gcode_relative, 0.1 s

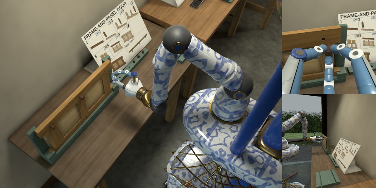R 554 163 242, 100 -5 -7, -8 -82 -57, 8, tips 0 -12 145, 9 5 146, -11 6 146. Base. Camera -23 717 1242, 35 -45 -82, -79 -62 0

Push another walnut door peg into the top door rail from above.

G91 G1 X1.4 Y1.4 Z0.4 A-1.3 B-1.0 C1.6 S9.2
